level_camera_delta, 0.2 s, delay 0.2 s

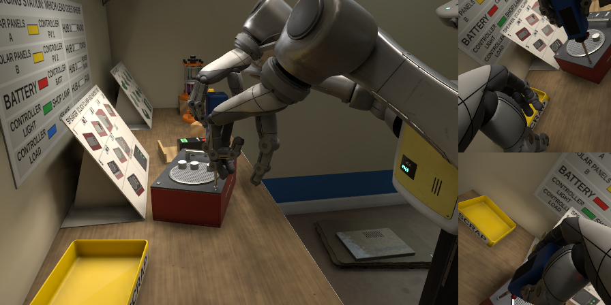R -21 185 668, -2 100 0, -97 -2 -24, 35, tips 15 26 134, 24 77 135, 7 78 135, -12 77 131. L 23 207 452, -1 100 0, 85 0 -52, 34, tips 14 -26 134, 26 -76 135, 7 -76 135, -11 -44 71. Base. Camera 1271, 1 36 93, 100 -2 0

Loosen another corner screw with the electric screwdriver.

R473485504500500499485t505544481i499473491m499486495r501494499 L499501500500500500499t500500500m501499500r500500500 B500500500
